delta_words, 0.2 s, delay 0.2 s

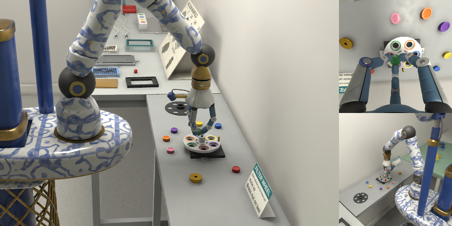R 121 728 1374, 0 100 0, 46 0 89, 20, tips 0 -18 146, 15 9 147, -16 9 147. Base. Camera 817, 2 44 90, 100 -4 0

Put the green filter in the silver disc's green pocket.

R left 17 down 22 away 1 ccw 5 tipleft 1 close 15t500508496i489493494m511494494 B500500500
